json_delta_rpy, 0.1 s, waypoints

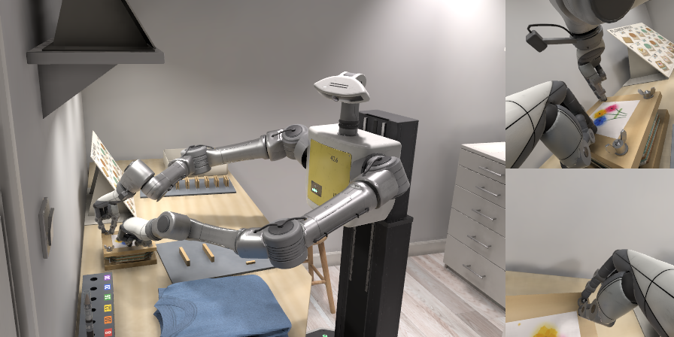R 776 -317 76, 3 -3 -100, 70 -71 4, 4, tips 16 34 135, 21 59 136, 7 48 67, -11 46 60. L 732 -188 68, 13 -49 -86, -57 67 -47, 0, tips 22 -47 87, 18 -54 135, 7 -47 81, -11 -44 71. Base. Camera 1097 1233 772, -47 -83 -30, -88 48 2

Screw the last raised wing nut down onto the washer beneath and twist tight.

{"right": {"position": {"x": 2.4, "y": 4.2, "z": -3.6}, "rotation": {"roll": 0.2, "pitch": 0.5, "yaw": 1.1}, "grip": 0.01, "thumb": {"thumb_x": 2.0, "thumb_y": 17.1, "thumb_z": -5.0}, "index": {"index_x": -1.0, "index_y": -14.0, "index_z": -6.0}, "middle": {"middle_x": 0.0, "middle_y": 0.0, "middle_z": 3.0}, "ring": {"ring_x": 0.0, "ring_y": -1.0, "ring_z": 3.0}}, "left": {"position": {"x": 0.9, "y": 1.7, "z": -19.5}, "rotation": {"roll": 1.5, "pitch": 1.2, "yaw": 0.6}, "thumb": {"thumb_x": 0.3, "thumb_y": 0.0, "thumb_z": 0.5}, "index": {"index_x": 0.0, "index_y": 3.0, "index_z": -2.0}, "middle": {"middle_x": -0.3, "middle_y": -0.3, "middle_z": 0.1}, "ring": {"ring_x": 0.0, "ring_y": 0.6, "ring_z": 0.9}}}
